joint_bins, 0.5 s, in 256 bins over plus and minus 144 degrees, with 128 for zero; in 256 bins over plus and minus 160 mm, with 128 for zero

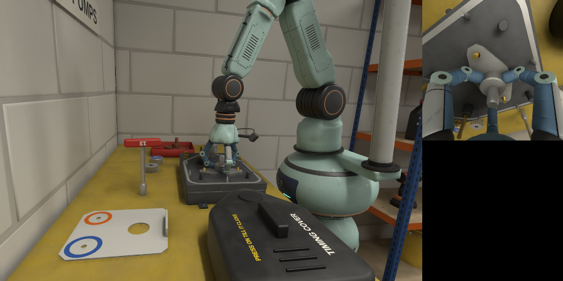R joints -10 17 134 -4 23 -19, 326 60 920, 0 -1 -100, 84 54 0, 36, tips 0 -25 131, 22 13 130, -24 13 131. Torso joints 296. Base. Camera 497 746 1161, -18 -96 -21, -98 18 5

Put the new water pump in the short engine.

128 126 128 128 130 128 75 128 106 140 152 142 146 102 143 148 128 128 128 128
